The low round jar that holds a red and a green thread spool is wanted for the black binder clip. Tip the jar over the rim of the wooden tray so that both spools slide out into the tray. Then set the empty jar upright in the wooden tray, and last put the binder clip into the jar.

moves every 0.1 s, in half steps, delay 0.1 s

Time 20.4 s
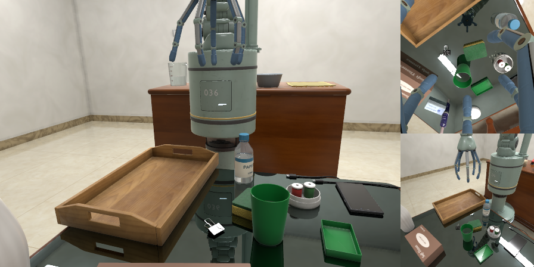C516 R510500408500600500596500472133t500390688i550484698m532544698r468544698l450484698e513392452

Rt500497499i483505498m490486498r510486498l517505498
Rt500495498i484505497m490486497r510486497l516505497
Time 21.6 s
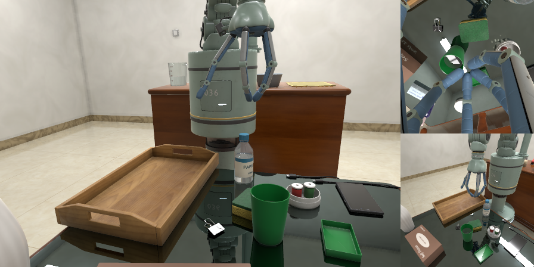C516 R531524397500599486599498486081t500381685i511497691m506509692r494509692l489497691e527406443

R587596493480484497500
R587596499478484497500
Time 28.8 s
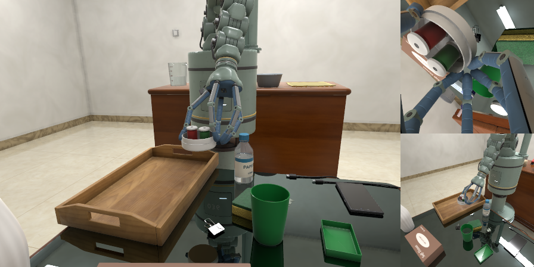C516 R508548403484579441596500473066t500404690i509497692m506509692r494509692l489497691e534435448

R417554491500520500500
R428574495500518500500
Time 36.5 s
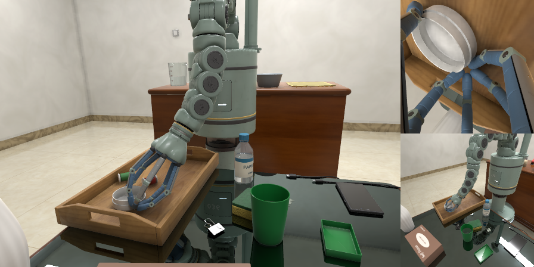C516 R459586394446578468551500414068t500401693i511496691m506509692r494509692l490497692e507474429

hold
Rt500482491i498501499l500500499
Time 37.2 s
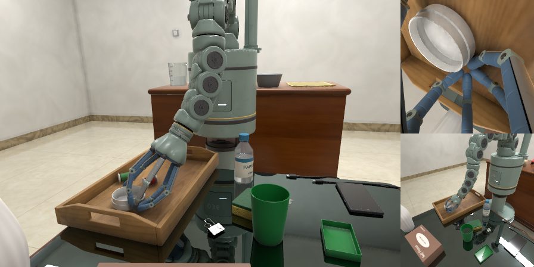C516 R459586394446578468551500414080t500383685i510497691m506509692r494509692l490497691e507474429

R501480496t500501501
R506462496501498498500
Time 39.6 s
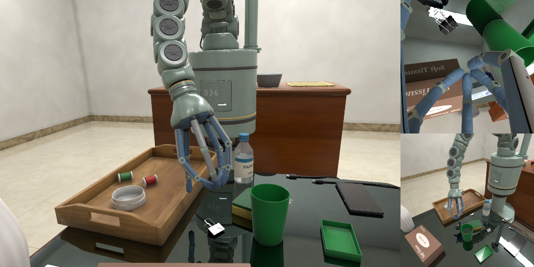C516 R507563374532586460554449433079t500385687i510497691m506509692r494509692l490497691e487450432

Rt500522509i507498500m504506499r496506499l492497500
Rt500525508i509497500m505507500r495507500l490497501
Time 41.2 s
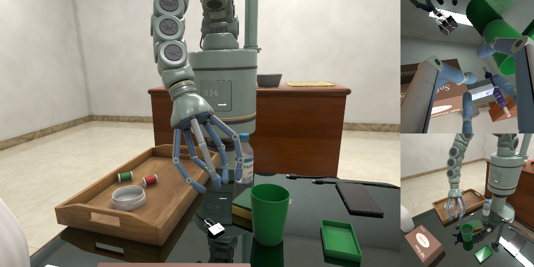C516 R507563374532586460554449433057t500513681i531490691m527537692r473537692l470490692e487450432

hold
Rt500501499
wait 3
R500520500
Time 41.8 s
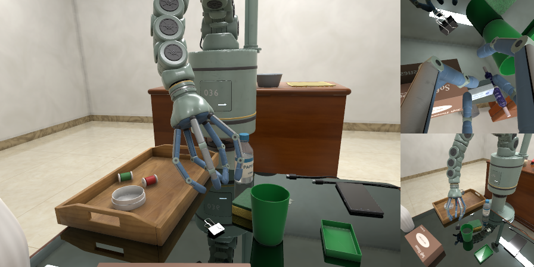C516 R507563374532586460554449433060t500516678i531490691m527537692r473537692l470490692e487450432

R500540500
R500560500
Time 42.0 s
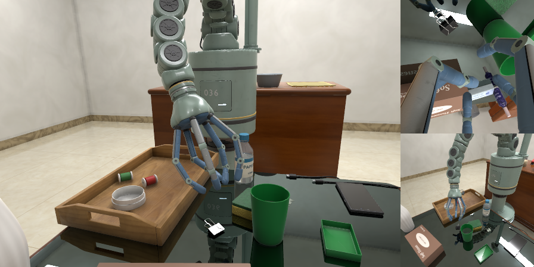C516 R507565374532586460554449433060t500516678i531490691m527537692r473537692l470490692e487451431

R500566500
R500572500
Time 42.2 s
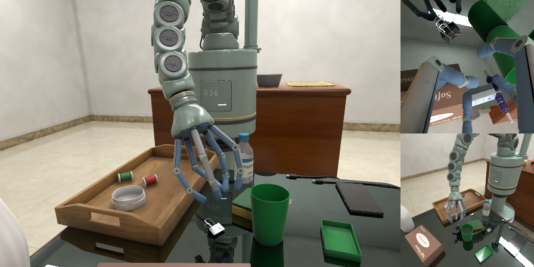C516 R508571374532586461554449433060t500516678i531490691m527537692r473537692l470490692e488457430

R501564498
R499556502
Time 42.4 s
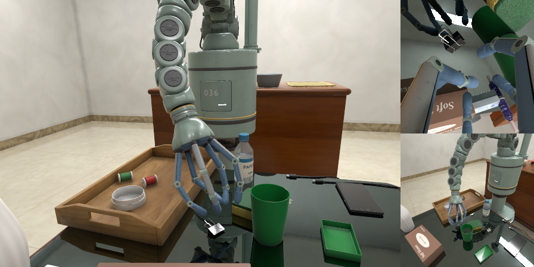C516 R507578374532586461554449433060t500516678i531490691m527537692r473537692l470490692e489464430

R498542499
R500530500
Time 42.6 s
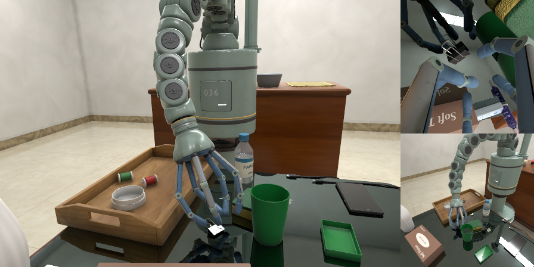C516 R507585374532586461554450432060t500516678i531490691m527537692r473537692l470490692e489470429

R502522501e488518498
R503510499e486506497
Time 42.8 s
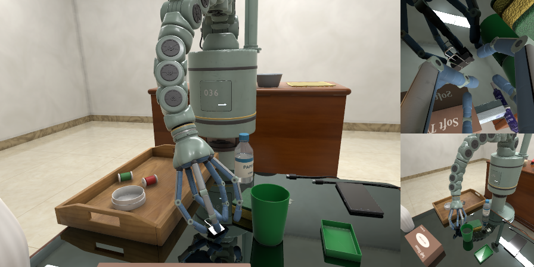C516 R507588374532586461554449433060t500516678i531490691m527537692r473537692l470490692e490474429

R497504501500500500500e496502501
Rl499500500e500502500
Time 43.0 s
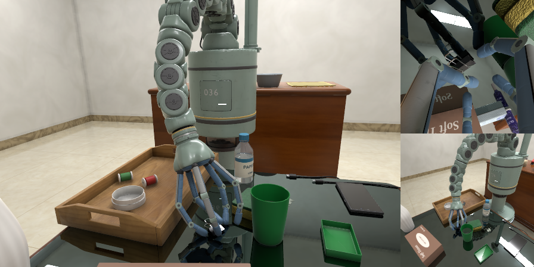C516 R507589374532586460554449433060t500516678i530490691m527537692r473537692l470490692e488475429

R498502499
R500500500500500500500l497499500
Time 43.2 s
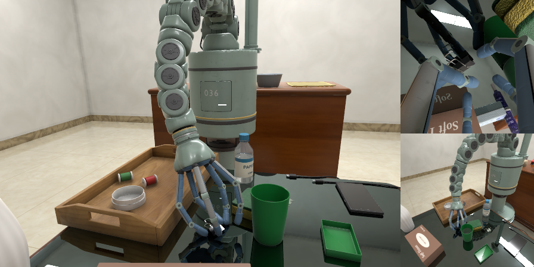C516 R507589374532586460554449433060t500516678i530490691m527537692r473537692l471490691e488475429

Ri502499501
Ri493502502l507502502
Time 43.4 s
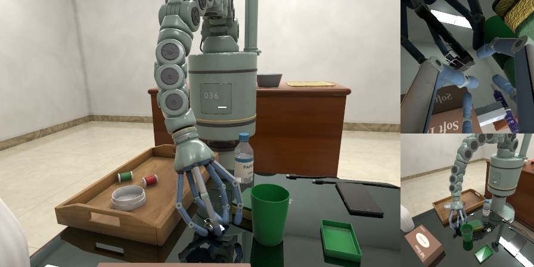C516 R508589374532586460554449433060t500516678i530490691m527537692r473537692l470490691e488475429

Ri494502502l507502502
Ri494502502l506502502
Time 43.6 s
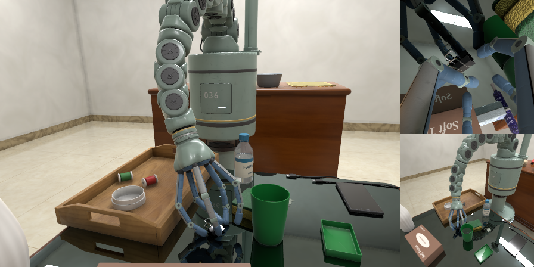C516 R508589374532586460554449433060t500516678i529490692m527537692r473537692l470490692e488475429

Ri493502501l508503501
Ri493502500l508503500
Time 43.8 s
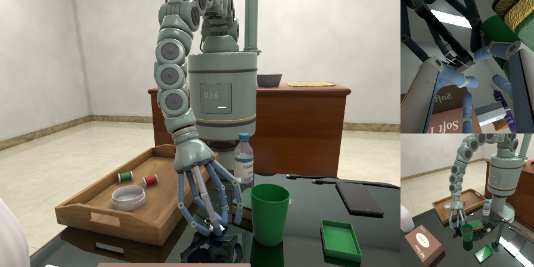C516 R508589374532586460554449433060t500516678i525492693m527537692r473537692l475492693e488474429

Ri496501501l504501500
Ri500499501l500499501
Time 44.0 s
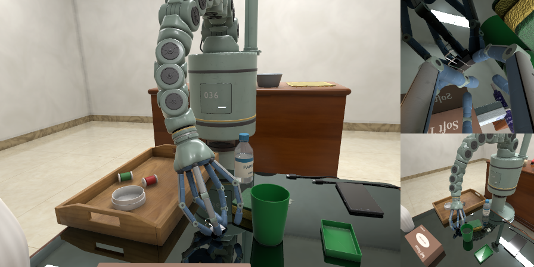C516 R507589374532586460554449433060t500516678i521493694m527537692r473537692l479493694e488474429

Ri501499501l499499501
Ri503499501l500499500
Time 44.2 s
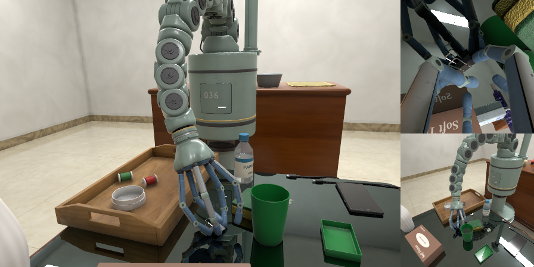C516 R507589374532586460554449433060t500517678i521493695m527537692r473537692l479493694e488474429

R500504500l499499500
Ri504498502l498499501
Ri506498502l497499501
Ri507498502l496498501
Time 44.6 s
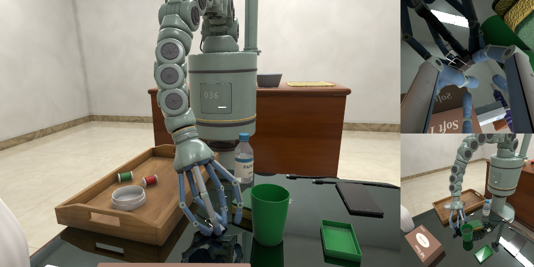C516 R507589374532586460554449433060t500517678i521493695m527537692r473537692l478493695e488474429

R500502500i508498502
R502496501i509498502l495498501
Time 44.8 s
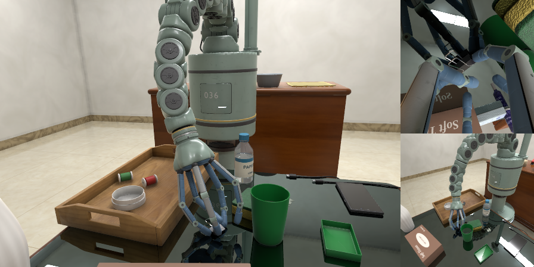C516 R507589374532586460554449433060t500517678i522493695m527537692r473537692l478493695e488474429

R502488501
R500474500i504499501l499500500
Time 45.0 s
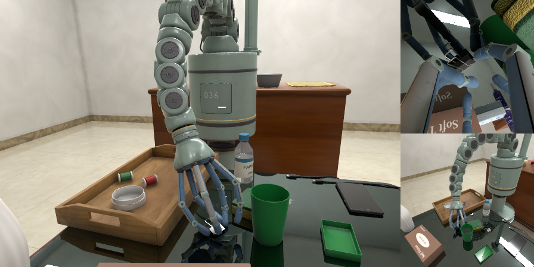C516 R508588374532586460554449433060t500517678i527491696m527537692r473537692l474492696e488474429

R498464499
R498460499
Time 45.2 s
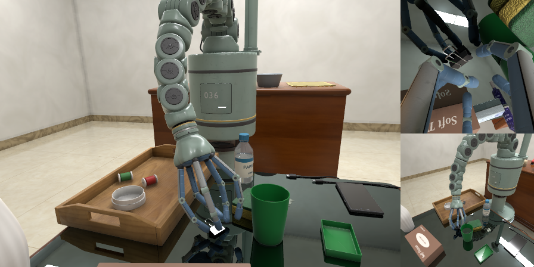C516 R508585374532586460554449433060t500516678i529490697m527537692r473537692l474491696e488472429

R500466500
R502480501
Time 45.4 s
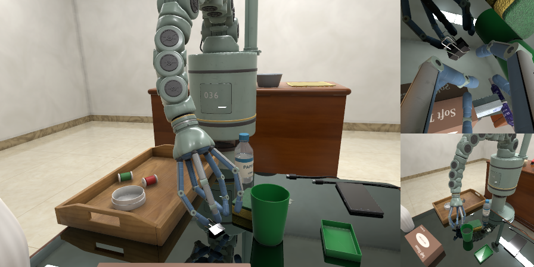C516 R507581374531586460554449433060t500516678i529491697m527537692r473537692l474491696e488467429

hold
R500500500
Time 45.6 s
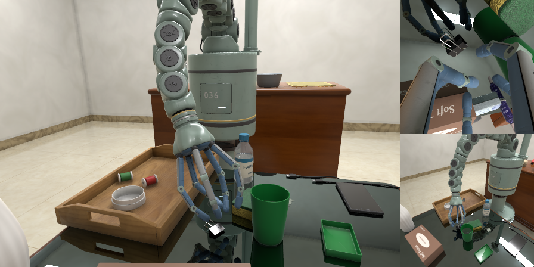C516 R508579374531586460554449433060t500516678i529491697m527537692r473537692l474491696e488465430

hold
hold
Ri506498498l494498498
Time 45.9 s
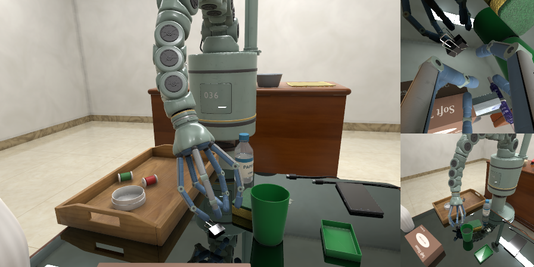C516 R508579374532586460554449433060t500516678i529491697m527537692r473537692l474491696e488465430

hold
Ri506498498l494498498
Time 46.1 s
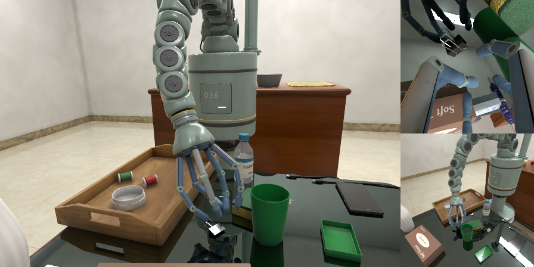C516 R508579374532586460554449433060t500516678i532490696m527537692r473537692l471491694e488465430

Ri500500498l500500498
Ri497501498
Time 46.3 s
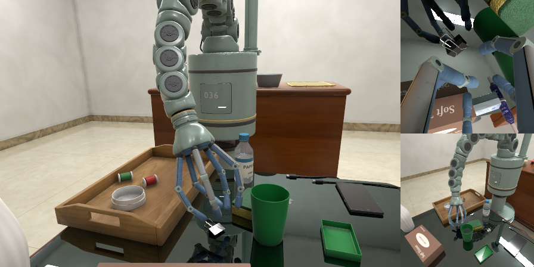C516 R508579374532586460554449433060t500516678i535489695m527537692r473537692l468490693e488465430

Ri496501498
Ri497501498
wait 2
R500514500500498500500
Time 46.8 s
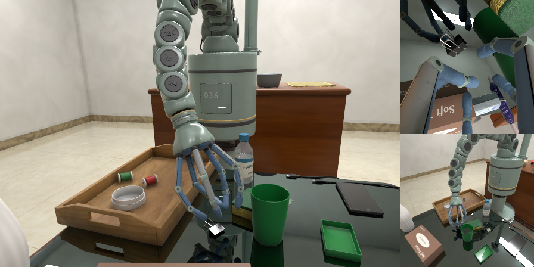C516 R508579374532586460554449433060t500516678i530490691m527537692r473537692l470490692e488465430

R498528499500496500500
R497538501
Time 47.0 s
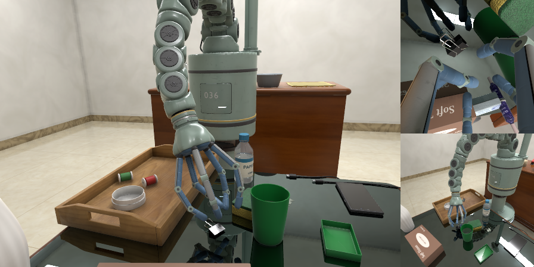C516 R508580374532586461554449433060t500516678i530490691m527537692r473537692l470490692e488466429

R499538502500498500500
R501530498
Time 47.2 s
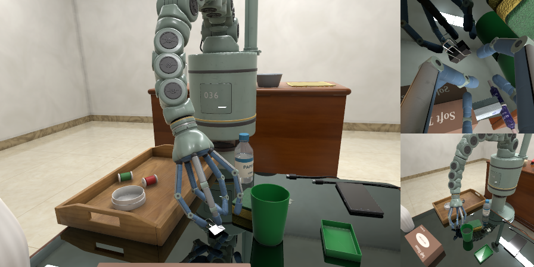C516 R507584375532586461555450434060t500516678i530490691m527537692r473537692l470490692e488470429

R501522498
hold
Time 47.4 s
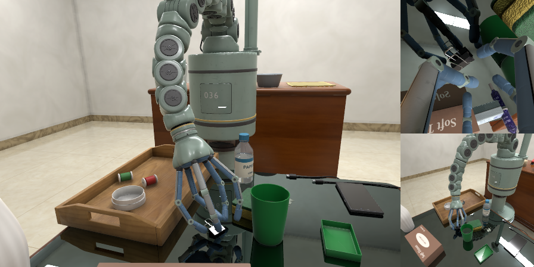C516 R507588374533586461556450434060t500516678i530490691m527537692r473537692l470490692e488473429

hold
hold
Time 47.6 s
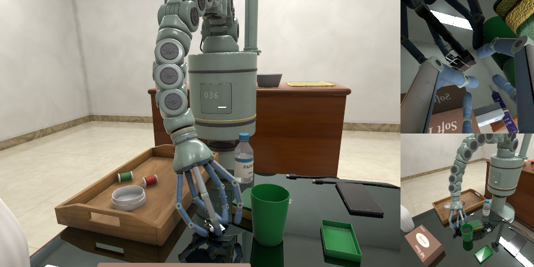C516 R507589374532586461556449434060t500516678i530490691m527537692r473537692l470490692e488475429

Ri493502501l508503501
hold
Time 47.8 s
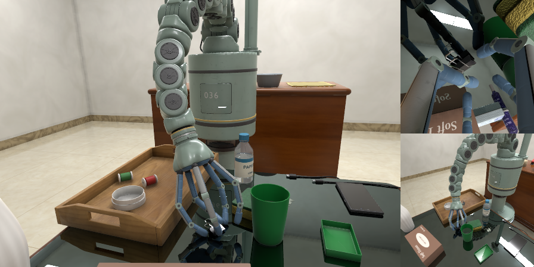C516 R507589374532586461556449434060t500516678i530490691m527537692r473537692l470490692e488475429

Ri492503501l509503500
Ri490503499l509503499
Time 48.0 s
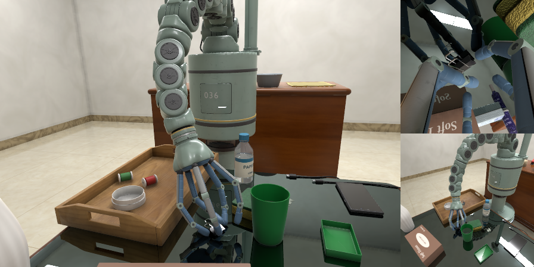C516 R507589374532586461556449434060t500516678i525492692m527537692r473537692l476492693e488475429

hold
Ri489503498l509503498
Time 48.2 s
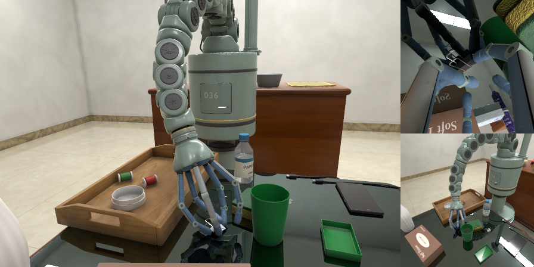C516 R507589374532586461556449434060t500516678i521493693m527537692r473537692l480493693e488475429

Ri488504497l513504496
Ri487504496l514505495
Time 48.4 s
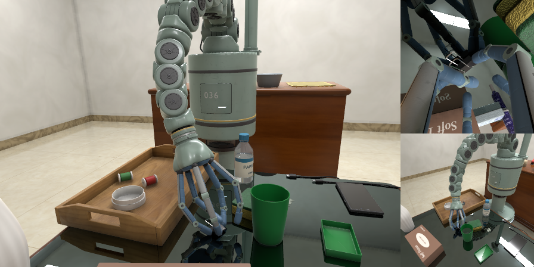C516 R507589374532586461556449434060t500516678i520494693m527537692r473537692l480493693e488475429

Ri485505495l515505495
Rl515505494
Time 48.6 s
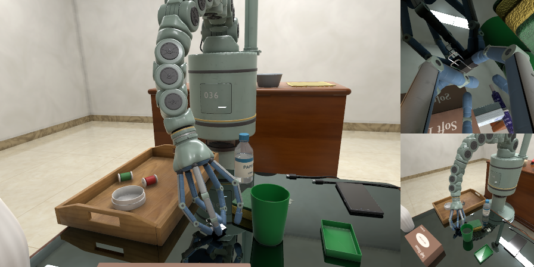C516 R507589374532586461556449434060t500517678i519494693m527537692r473537692l481494693e488475429

hold
hold
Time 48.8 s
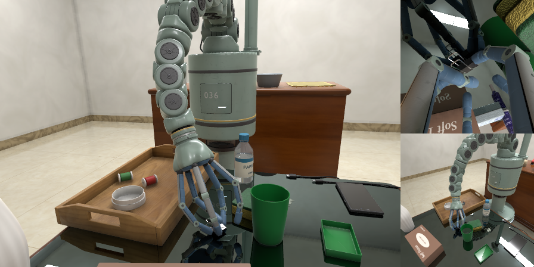C516 R507589374532586461556449434060t500517678i519494693m527537692r473537692l481494693e488475429

R500492500
R499484502
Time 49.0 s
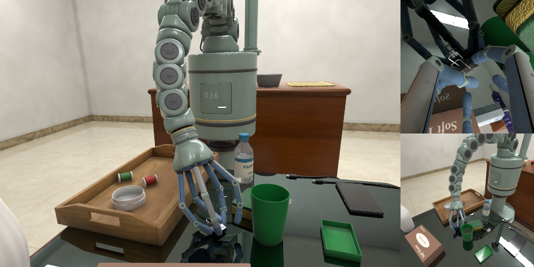C516 R507589374532586461556449434060t500517678i519494693m527537692r473537692l482494692e488475429

R499472502
R500464500
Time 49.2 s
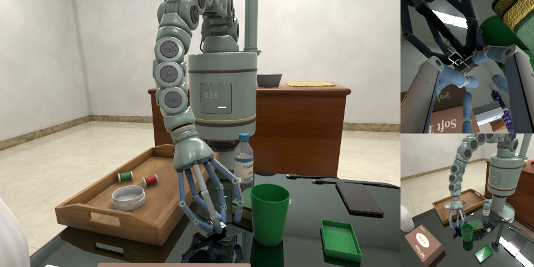C516 R507587375532586461556449434060t500517678i519494693m527537692r473537692l482494692e488473429

R499460497
R498466499
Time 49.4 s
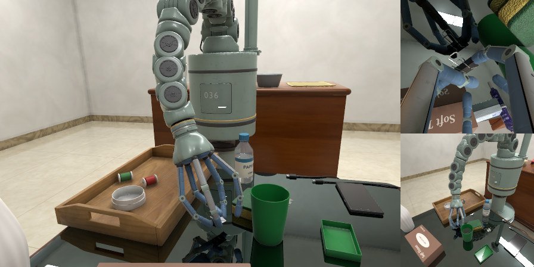C516 R507584375532586461555449434060t500517678i519494693m527537692r473537692l482494692e488470429

R499482502
hold
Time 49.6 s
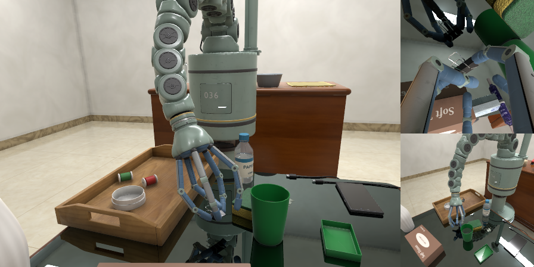C516 R507580374532586461556449434060t500517678i519494693m527537692r473537692l482494692e487466429

R502500501
hold
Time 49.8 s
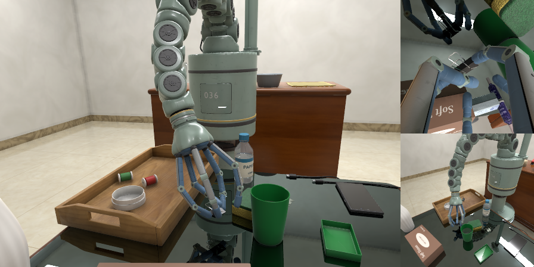C516 R507579375532586461556449434060t500517678i519494693m527537692r473537692l482494692e487465430

hold
R480484508503500503500
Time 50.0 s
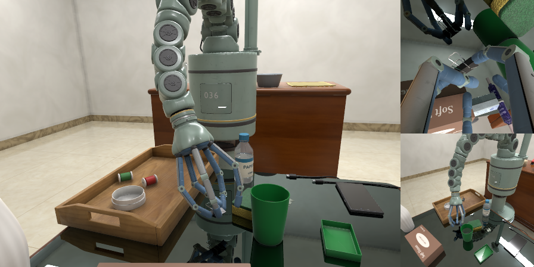C516 R507579375532586461556449434060t500517678i519494693m527537692r473537692l482494692e487465430

R460468518508500507500
R441452525511502510500
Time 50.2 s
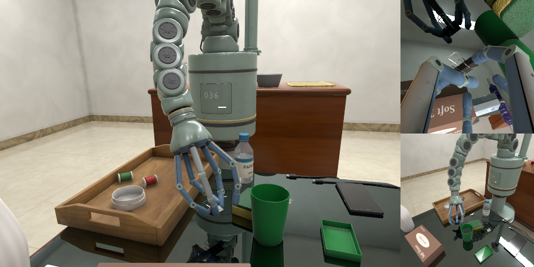C516 R505577376531587463556451433060t500517678i519494693m527537692r473537692l482494692e487464430

R431450530513504513500
R423456535514504515500
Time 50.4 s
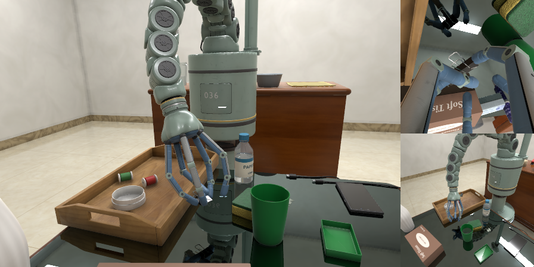C516 R498572379527590466557456431060t500517678i519494693m527537692r473537692l482494692e484458431

R418466538516504516500
R413482540520504517500
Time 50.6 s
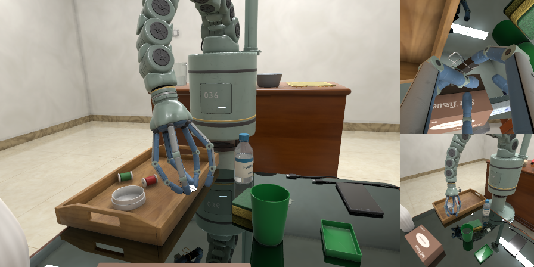C516 R490568383522593470559463428060t500517678i519494693m527537692r473537692l482494692e481451433

R410494542520504517500
R413502540520504517500
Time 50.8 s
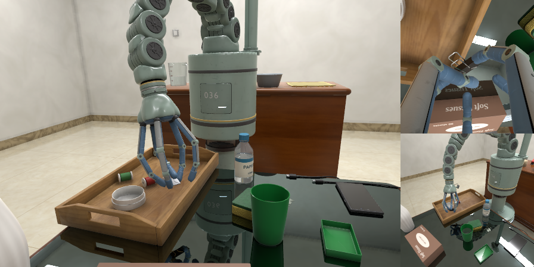C516 R480567388516596476559472425060t500517678i519494693m527537692r473537692l482494692e479448434

R413508540517504518500
R413518540517504518500
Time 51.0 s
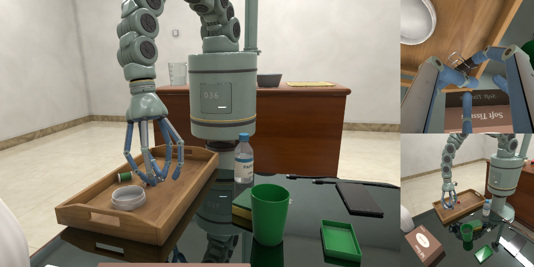C516 R470567392509598482560480422060t500517678i519494693m527537692r473537692l482494692e476447435

R420526539516504516500
R435534529513504513500
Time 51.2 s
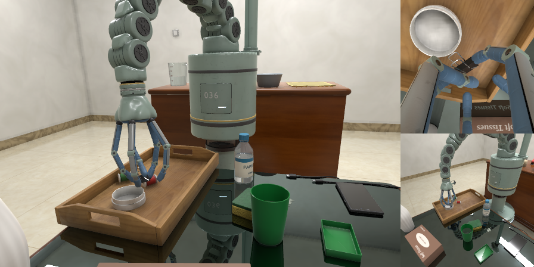C516 R461569397503599488560489421060t500517678i519494693m527537692r473537692l482494692e473449436

R453540520509504511500
R475546513
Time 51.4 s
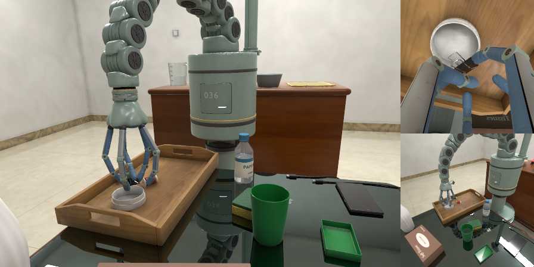C516 R454573400499600492559494419060t500517678i519494693m527537692r473537692l482494692e470453436

R490548505
R498536499
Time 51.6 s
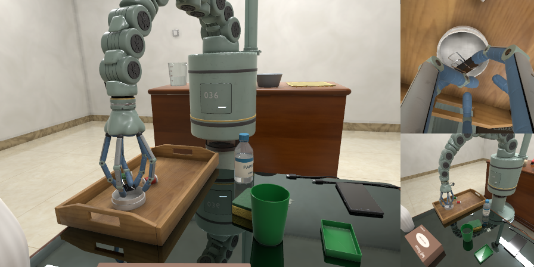C516 R452578402498600494558496419060t500517678i519494693m527537692r473537692l482494692e469457436

R500526500
hold
